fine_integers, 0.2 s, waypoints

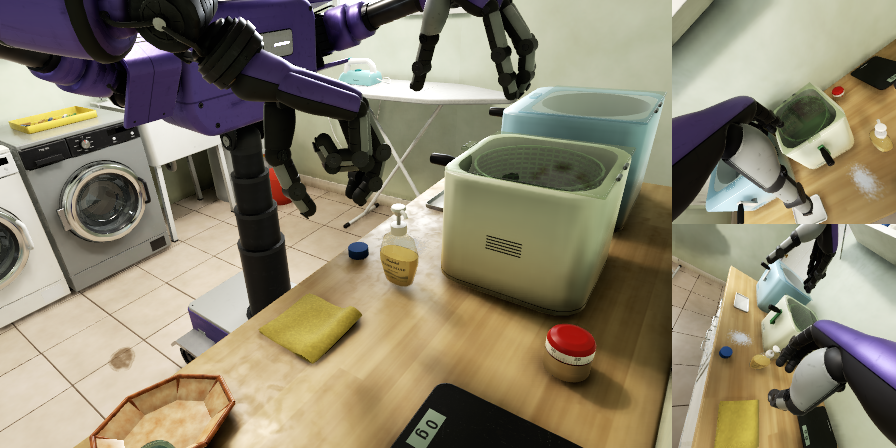R 718 -399 222, 12 2 -99, 50 86 8, 57, tips 26 40 218, 42 123 220, 11 123 219, -17 70 115, -37 69 104. L 764 -34 327, 0 0 -100, -100 0 0, 168, tips 26 19 216, 37 -182 218, 7 -183 219, -22 -184 213, -49 -181 180. Camera 1149 -890 515, -58 67 -47, 78 62 -7
71802,-39950,22202,7982,29273,791,5700,2628,4012,21753,4163,12314,21966,1059,12349,21890,-1738,7030,11543,-3741,6872,10407,76415,-3433,32733,-22230,22170,-38,16800,2642,1854,21619,3680,-18247,21827,698,-18304,21923,-2189,-18393,21277,-4904,-18085,17996

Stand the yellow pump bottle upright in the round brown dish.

73093,-36895,21688,6523,29420,1191,5775,2603,3940,21764,4171,12355,21974,1055,12394,21901,-1705,7051,11567,-3694,6879,10428,76421,-3453,32723,-22231,22187,0,16800,2642,1854,21620,3680,-18247,21827,698,-18304,21923,-2189,-18393,21277,-4904,-18085,17996
